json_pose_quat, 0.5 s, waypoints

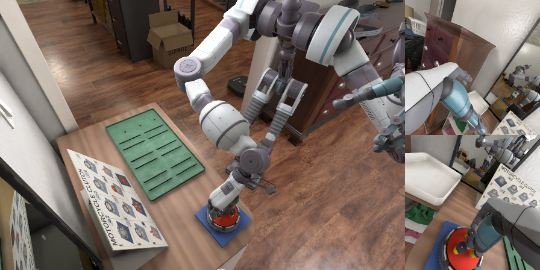R 790 210 93, 4 -1 -100, 93 -36 4, 12, tips 25 35 153, 23 81 155, 9 54 83. L 598 407 557, 67 -50 -54, -64 -76 -9, 119, tips 21 14 152, 30 -130 154, 6 -130 154. Base. Camera 1135 363 899, -54 -41 -73, -64 76 5
{"right": {"position": [0.790, 0.210, 0.093], "rotation": [0.013, 0.824, 0.566, 0.014], "gripper": 0.012, "thumb": [0.025, 0.035, 0.153], "index": [0.023, 0.081, 0.155], "middle": [0.009, 0.054, 0.083]}, "left": {"position": [0.598, 0.407, 0.557], "rotation": [0.126, 0.818, -0.320, 0.461], "gripper": 0.119, "thumb": [0.021, 0.014, 0.152], "index": [0.030, -0.130, 0.154], "middle": [0.006, -0.130, 0.154]}, "base": [0.000, 0.000, 0.000]}

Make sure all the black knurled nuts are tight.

{"right": {"position": [0.779, 0.207, 0.118], "rotation": [-0.006, 0.837, 0.545, 0.048], "thumb": [0.022, 0.034, 0.154], "middle": [0.009, 0.052, 0.090]}, "left": {"rotation": [0.126, 0.819, -0.319, 0.460]}}
